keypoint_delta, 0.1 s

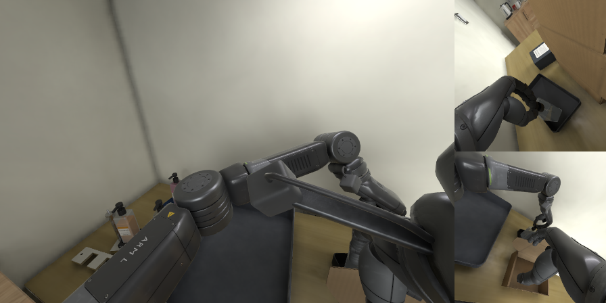R 140 234 115, -1 100 1, 54 0 84, 75, tips 15 2 125, 24 91 125, 6 91 126, -10 40 66, -21 39 60. L 313 356 296, 0 100 0, -91 0 41, 13, tips 15 -29 124, 23 -60 125, 6 -56 125, -10 -43 56, -22 -42 51. Base. Head 25 14. Camera 1292, -3 40 92, 100 8 0

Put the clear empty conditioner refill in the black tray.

R500500500497500496502500503t500499500i500500500m500500500r500500499l500500499 L500509500512500494489500504t501487496i499508498m500505498r500500500l501501501 B500500500 E499500
